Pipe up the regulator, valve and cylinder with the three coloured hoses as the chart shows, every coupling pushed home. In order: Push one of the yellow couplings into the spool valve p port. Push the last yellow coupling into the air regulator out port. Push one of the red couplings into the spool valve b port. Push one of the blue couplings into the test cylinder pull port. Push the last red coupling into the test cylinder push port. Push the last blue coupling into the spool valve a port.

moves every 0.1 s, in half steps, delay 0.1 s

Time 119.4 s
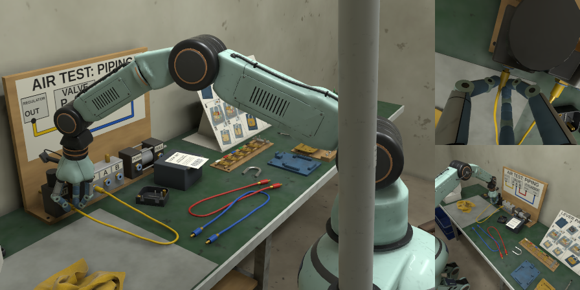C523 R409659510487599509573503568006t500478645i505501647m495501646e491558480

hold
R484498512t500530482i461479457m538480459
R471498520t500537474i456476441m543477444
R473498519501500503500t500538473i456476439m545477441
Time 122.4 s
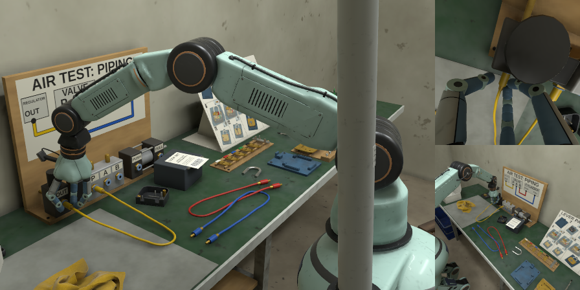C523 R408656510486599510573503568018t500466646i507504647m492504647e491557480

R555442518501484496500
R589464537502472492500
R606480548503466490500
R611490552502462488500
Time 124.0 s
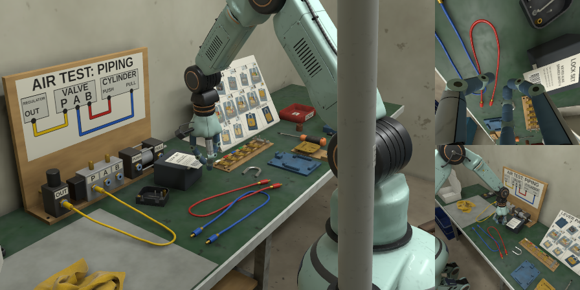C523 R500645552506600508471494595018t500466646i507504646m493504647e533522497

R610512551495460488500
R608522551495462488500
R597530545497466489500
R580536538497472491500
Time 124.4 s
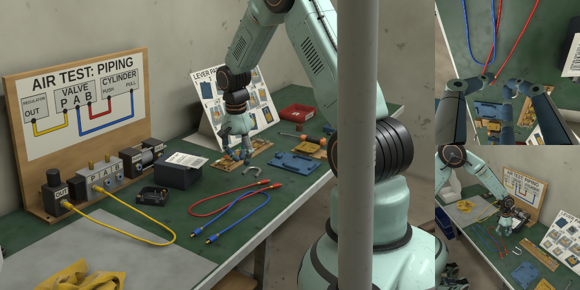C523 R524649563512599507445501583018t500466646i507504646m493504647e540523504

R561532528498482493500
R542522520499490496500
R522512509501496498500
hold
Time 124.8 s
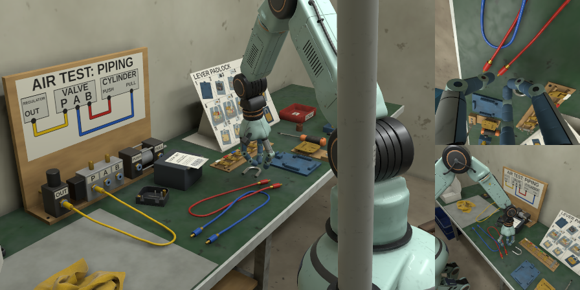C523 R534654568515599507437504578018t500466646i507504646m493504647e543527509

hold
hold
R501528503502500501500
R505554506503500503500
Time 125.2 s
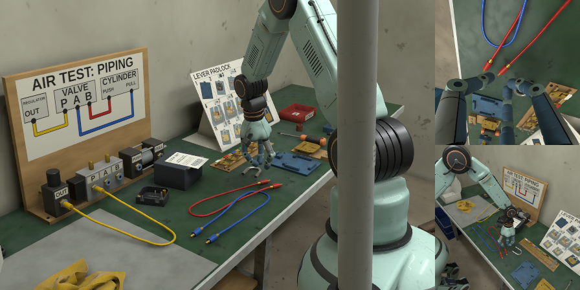C523 R534656568514599508437503578018t500466646i507504646m493504647e542528510

R505564506503500503500
R503558505504500501500
R502546501504498501500
R500530500
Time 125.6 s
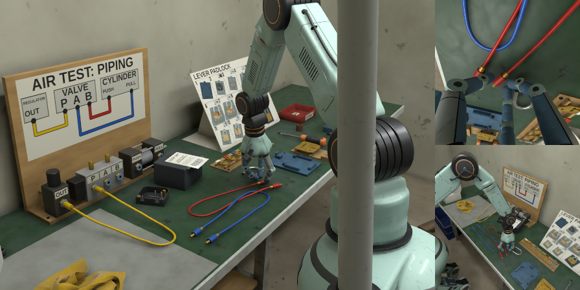C523 R534669569513599510437501578018t500466646i507504646m493504647e540535516

R500514500
Ri501501501
Rt500501501i502502503m502500499
Ri503503504
R501506498t500504500i497499501m504498499
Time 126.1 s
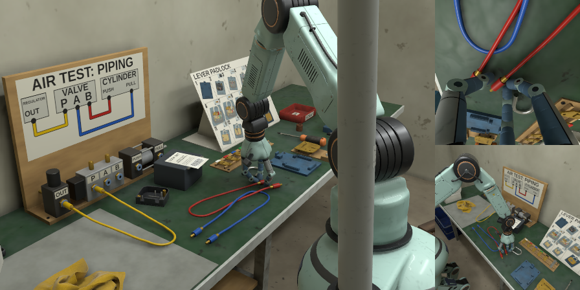C523 R534670569513599510437500577016t500467647i506503646m492504647e540535517

R499504497t500506500
R499502497
Rt500505500m505499499
Rt500506500
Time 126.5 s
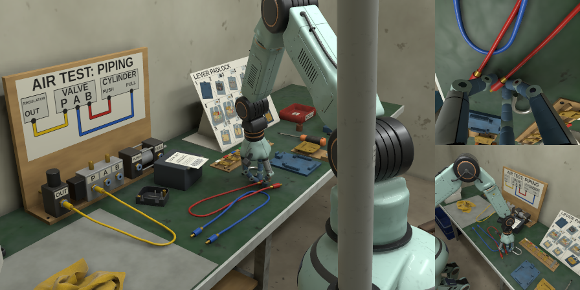C523 R534669569513599511437500577011t500472647i504502647m492503648e540535516

R501504498t500506500
R501506498t500510496i487492491m517492490
R501508498t500520490i474485478m529485477
Rt500528483i466480466m537480464
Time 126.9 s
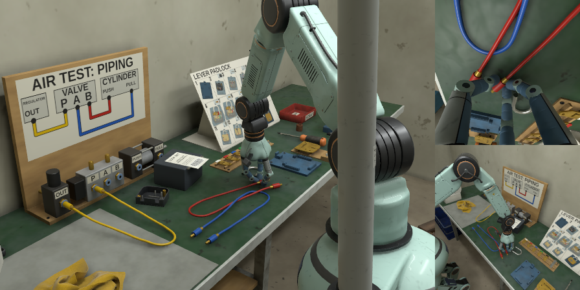C523 R534670569513599511437500577007t500477646i504502646m493502647e540535516

R501508498i467481467
Rt500527485i466481467
hold
Rt500526486
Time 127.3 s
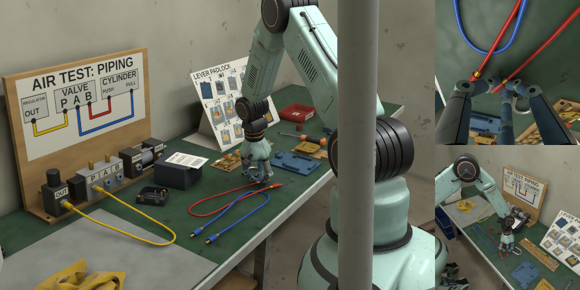C523 R534670569513599511437499577005t500478645i503502646m493501647e540535516

R501502498
R499482497498498499500
R492452498498492499500
R478422497497474501500t500521489i472484475m532484473
R461406496495454503500t500518492i475485480m529486478
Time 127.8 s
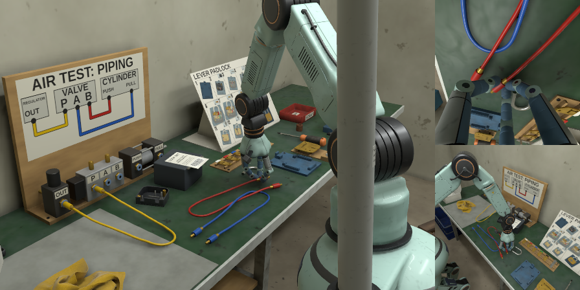C523 R533663568512599511433500574005t500478645i503502646m493501647e541529511

R438404497493442502500t500519491i473484478m530485476
R418412499492434499500t500522488i470483473m533484471
R402428498494432500500t500525486i468481468m536482467
R389440499495430503500t500527485i467481466m537482465
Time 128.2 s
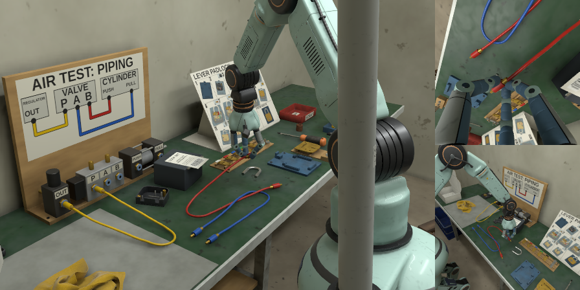C523 R517643568507599511407502537006t500478645i503502646m493501647e539522502

R386454495495432503500
R383464490497432501500t500524487i470482471m535483469
R380478483499430502500t500526486i467481467m537482465
R378492474499430504500t500524487i470482471m535483469
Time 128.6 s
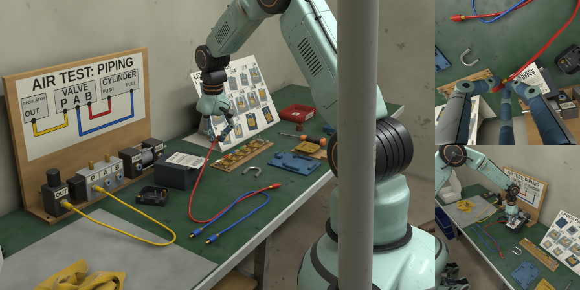C523 R489633565500599510402502479006t500478645i502502646m493501647e532524499

R381508464499432504500t500526486i467481467m537482465
R386520456501432503500
R390532449503430503500
R396540444505432504500t500526485
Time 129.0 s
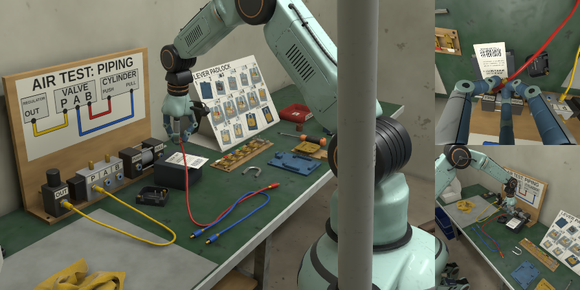C523 R466635557495599509422502437006t500478645i502502646m493501647e521531498

R405550441505436504500
R414560439505442504500
R435568448503464503500
R453570462501486503500
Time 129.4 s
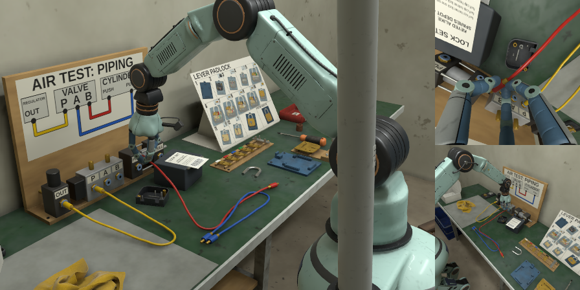C523 R445647544489599509458504410005t500478645i502502646m493501647e510539495

R471558485
R485542501499500502500
R492522506t500524487i469482470m535483468
Rt500518492i475485479m529486478
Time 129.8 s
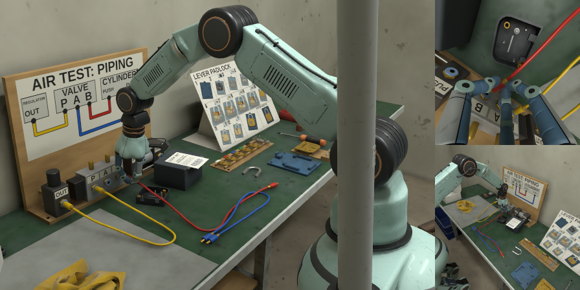C523 R440658541488599509460503408005t500478645i502502646m493501647e505546496

R500500500
Rm529486477
hold
Rt500519491
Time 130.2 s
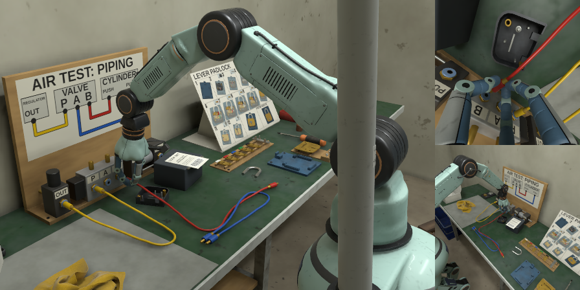C523 R439659541488599509460503408006t500477646i503502646m493501648e505546496

R499500502
R494500506499496497500
R488500511499492496500
R488502511
R489500509
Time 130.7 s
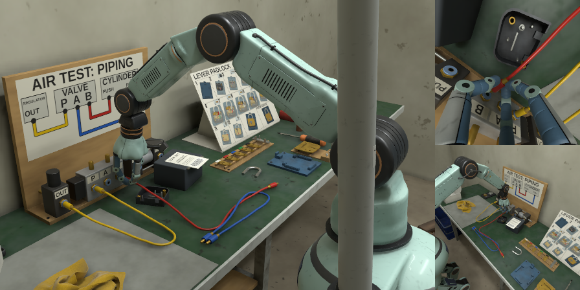C523 R438659543489599508464504407006t500477646i503502646m493501648e504549497

R489500507
R492500506
R491500508
R489500507
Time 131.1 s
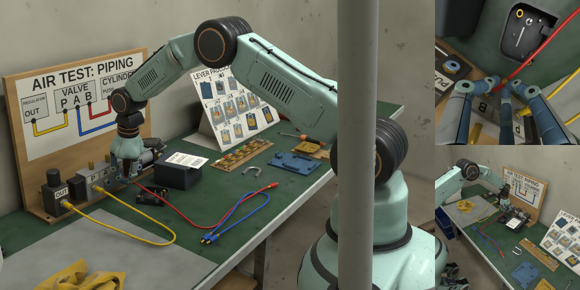C523 R436659544489599508464504407006t500477646i503502646m493501648e503551498

Rt500521489i472483474m532485473
Rt500524487i469482470m534483469
R494500505t500527485i466481466m537482465
hold
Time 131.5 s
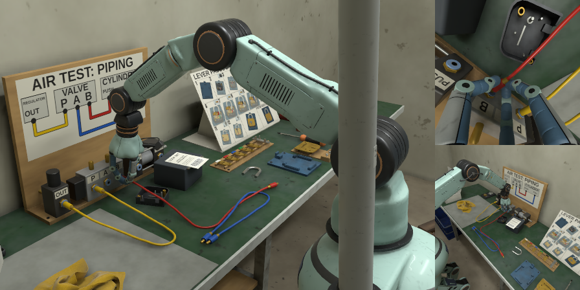C523 R435659545490599508463504407006t500478645i503502646m493501647e503552498

R492500506t500530482i463478458m541479457
R481500515t500538473i458475442m545476441
R470500522t500539471i457475439m546476438
R473498519
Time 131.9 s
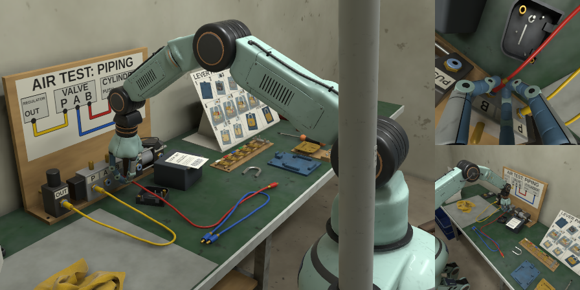C523 R434659546491599507463503407005t500479645i503502647m494501647e502555499

Rt500538472
hold
hold
R487500508
R492500504
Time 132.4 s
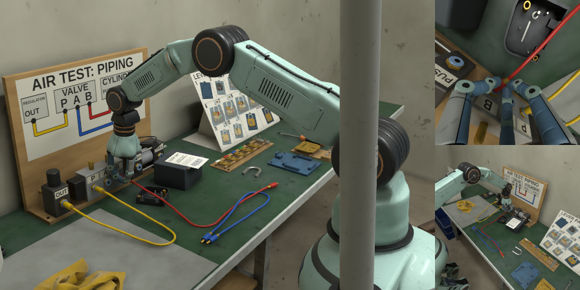C523 R434659546491599507463503407004t500480644i503503647m495502647e502556499

R497500501
R501502498
R501502498
hold
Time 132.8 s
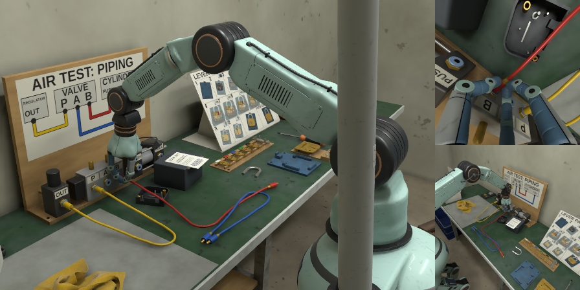C523 R434659546489599508463504407004t500479644i503502646m494501647e502554498

hold
Rt500505495i479487481m524488480
Rt500478499i504502500m499503499
Rt500476498
Rt500475499i503503501
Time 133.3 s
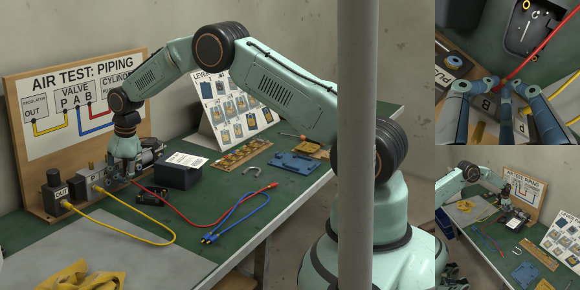C523 R434659546489599508464504407014t500468643i505502646m492501647e502554498

Rt500498502
Rt500510503m501500500
Rt500513503
hold
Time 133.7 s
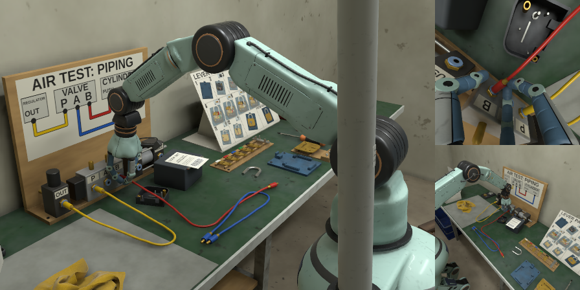C523 R434659546489599508464504407021t500461645i507504647m492504647e503554498

hold
hold
hold
R506466500
R519436506499504497500
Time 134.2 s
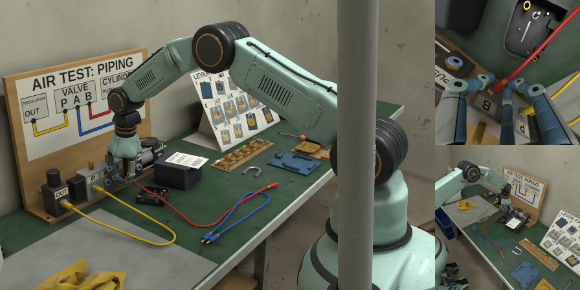C523 R434659546489599508464504407018t500466646i507504647m492504647e503552498

R548432526491518489500
R576446551486534479500
R591458569484544472500
R597468573485548468500
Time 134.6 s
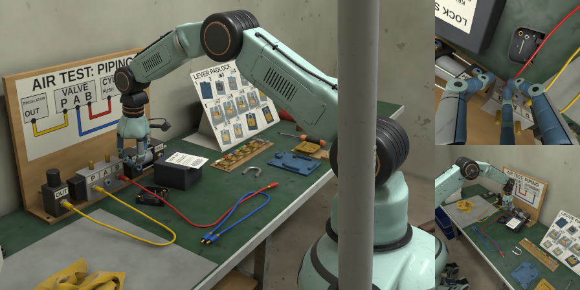C523 R447645553500600502448502415018t500466646i507504647m492504647e509549503

R597474571487546467500
R591480564491542468500
R574490553496532473500
R555496538497522482500
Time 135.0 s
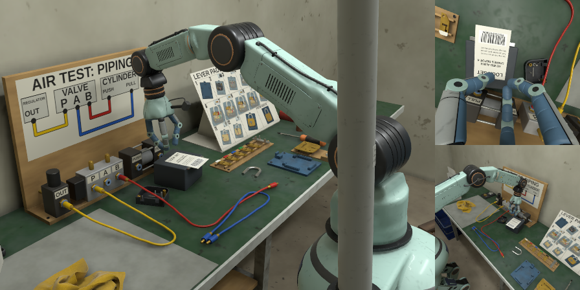C523 R467639568522597490424510435018t500466646i507504647m492504647e512560513

R529498520499510491500
R510500507
R502502501501500498500
hold
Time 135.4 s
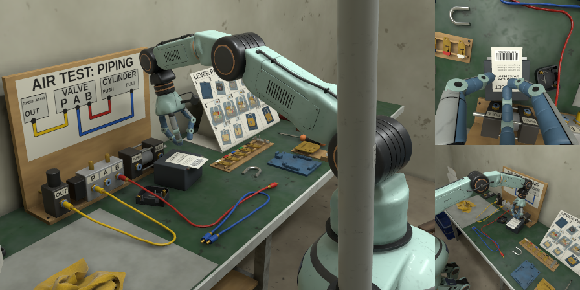C523 R473639572527596488421515441018t500466646i507504647m492504647e513563515

Rt500489500i510506500m490507500
Rt500467501i512507499m488507499
Rt500477502i520512504m480512504
Rt500485501i529517506m471517506
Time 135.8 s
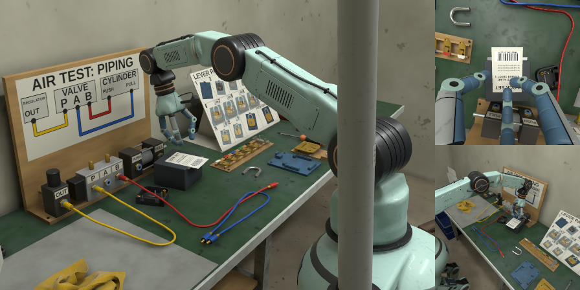C523 R473639572527596488421515441046t500445648i516509646m484509646e513563515

Rt500490501i529517504m471517504
Rt500490500i530517499m470517499
Rt500489500i528516496m472516496
Rt500489499i522512496m478512496
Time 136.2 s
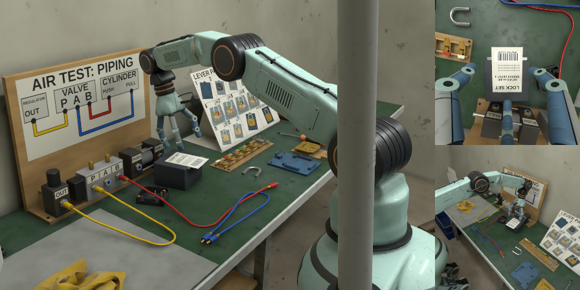C523 R473639571527596488421515441110t500431649i551530651m448530651e513563515

Rt500489498i515509496m485508496
Rt500492498
Rt500497499
hold
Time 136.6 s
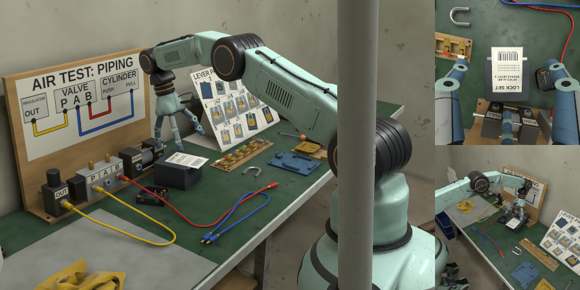C523 R473639571527596488421515441142t500418647i570541647m430540647e513563515

hold
R500522500
R501544498
R499552497
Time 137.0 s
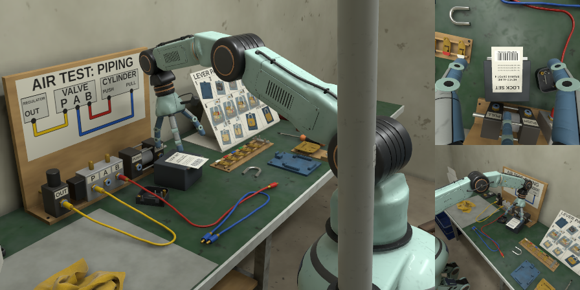C523 R473643571527596488421515441142t500418647i570541647m429540647e512565516

R500550500
R512544495
R522534490
R530516486
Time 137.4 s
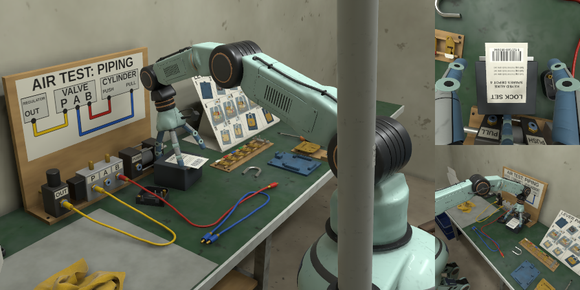C523 R475654570527596488421515441142t500418647i571541647m428541646e512565516

R535506484m502500501
R525502487m510496505
Rm518491509
hold
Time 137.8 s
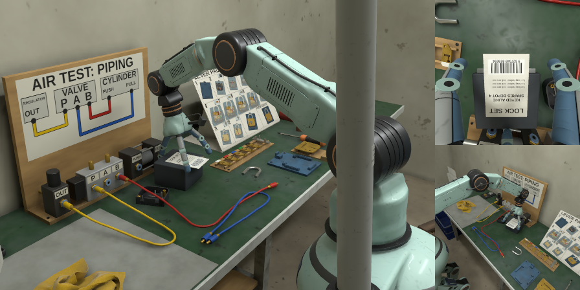C523 R479654569526596488421515441142t500418647i571541647m416548639e514560515

hold
hold
hold
hold
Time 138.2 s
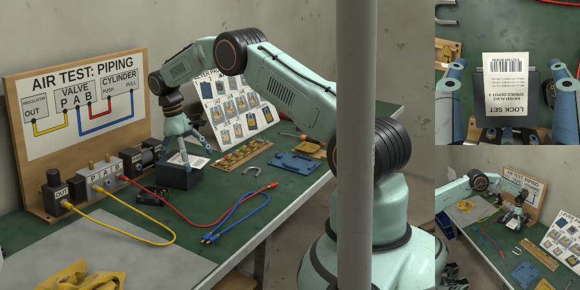C523 R479654568526596488421515441142t500418647i571541647m420547641e514559515

hold
hold
hold
hold
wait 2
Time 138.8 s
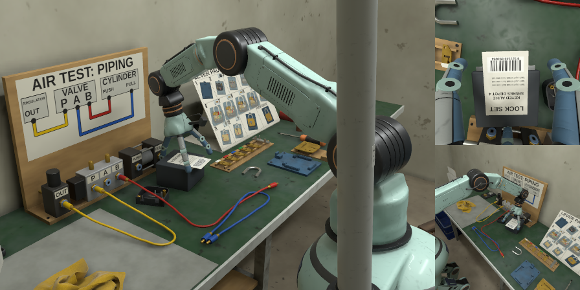C523 R479654568526596488421514441142t500418647i571541647m422546642e514559515

R507500498
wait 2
Rm513493506
Rm513493506
hold
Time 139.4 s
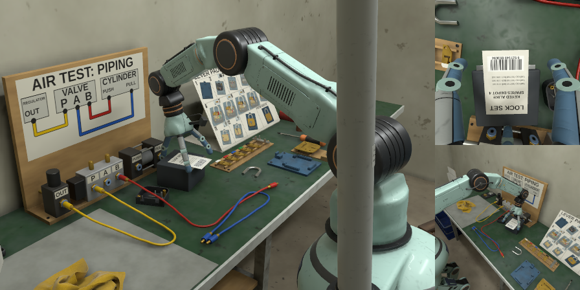C523 R479654568526596488421514441142t500418647i571541647m423545643e514559515

Rm513494506
hold
Rm513494506
hold
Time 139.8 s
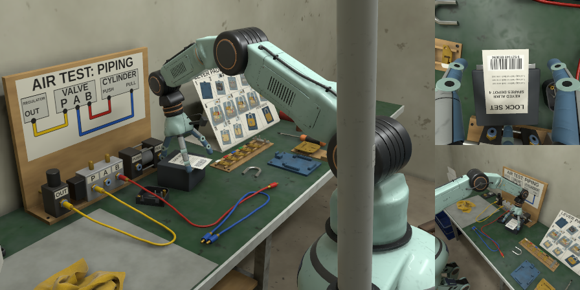C523 R479654568526596488421514441142t500418647i571541647m425545644e514559515

Rm513494505
hold
Rm513494505
hold
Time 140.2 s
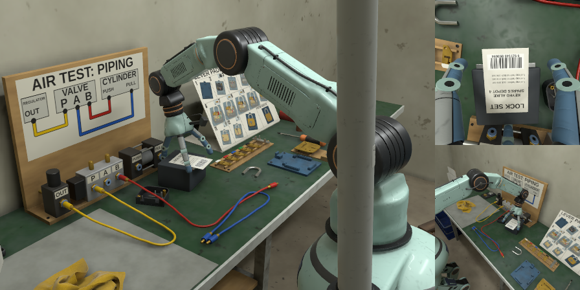C523 R479654568526596488421514441142t500418647i571541647m427545644e514559515

Rm513494505
hold
Rm513494505
hold
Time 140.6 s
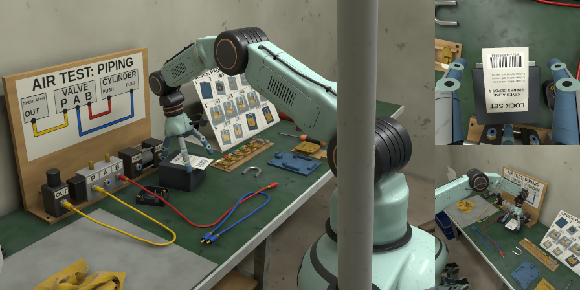C523 R479654568526596488421514441142t500418647i571541647m428545645e514559515

Rm513494505
hold
Rm513494504
hold
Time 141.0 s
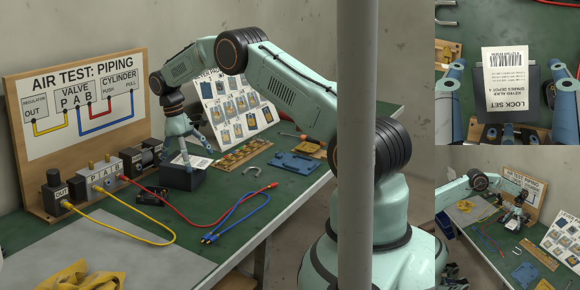C523 R479654568526596488421514441142t500418647i571541647m430544646e514559515

Rm512494504
hold
hold
hold
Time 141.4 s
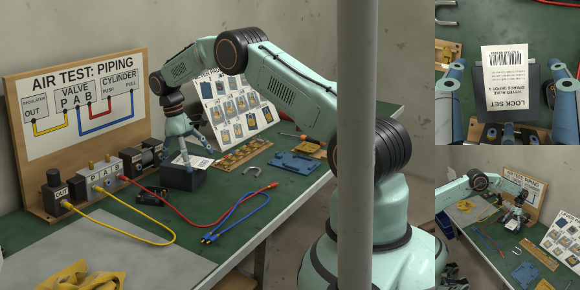C523 R479654568526596488421514441142t500418647i571541647m432544646e514559515

hold
hold
hold
hold
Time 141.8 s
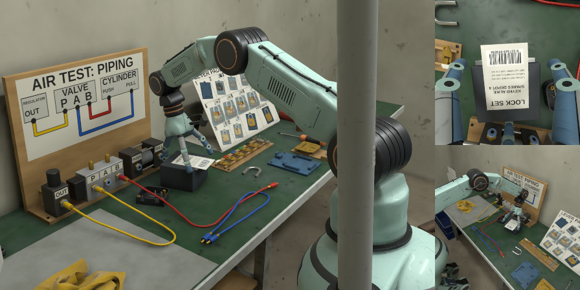C523 R479654568526596488421514441142t500418647i571541647m433543647e514559515

hold
hold
hold
hold
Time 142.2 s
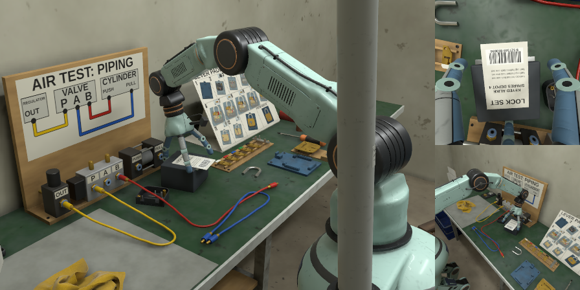C523 R480654568526596488421514441142t500418647i571541647m435542647e514559515

hold
hold
hold
hold
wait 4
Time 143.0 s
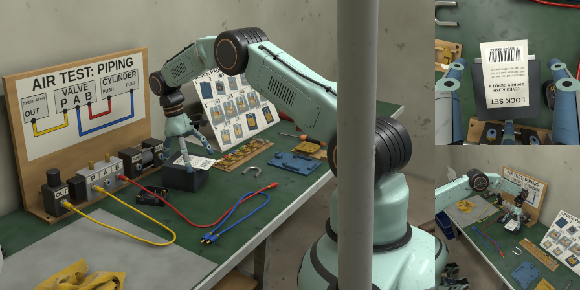C523 R480654568526596488421515441142t500418647i571541647m437542648e514559515

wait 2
R507500498499500497500
R514498496497500495500m506497502
R520498496496500492500
R525498495497498491500
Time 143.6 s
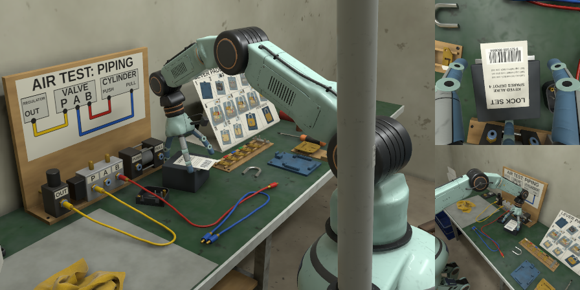C523 R482654568529595487421516441142t500418647i571541647m433545646e515559515

R529498494495498490500
R530498493495500490500
R532500493495500488500
R534500492495498488500
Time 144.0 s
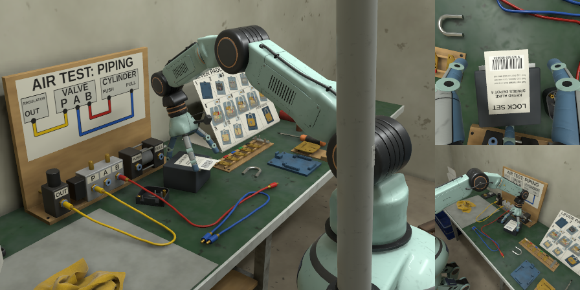C523 R485653567532594486422518439142t500418647i571541647m424551641e515558515

R536500492493500487500
R536502492493500487500
R536502492493500487500
R536504492495500488500
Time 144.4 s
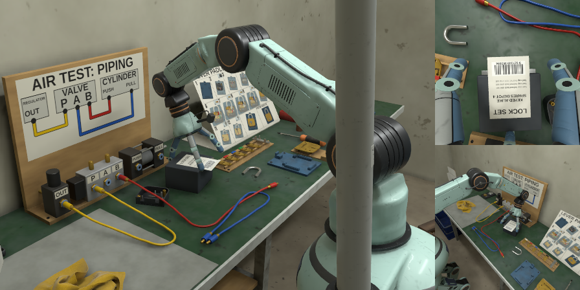C523 R489652566537591484424520438142t500418647i571541647m417556636e516557516

R530506493m527482515
R523506493
hold
hold
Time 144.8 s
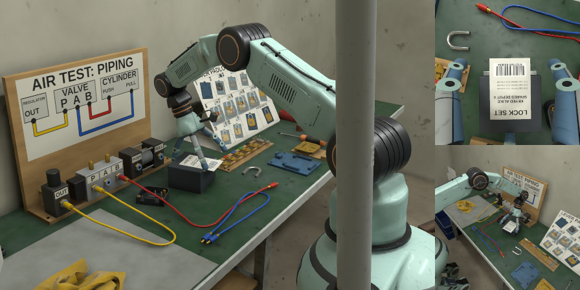C523 R491652566539591484425521438142t500418647i571541647m416557635e516557515

hold
hold
hold
R514506496
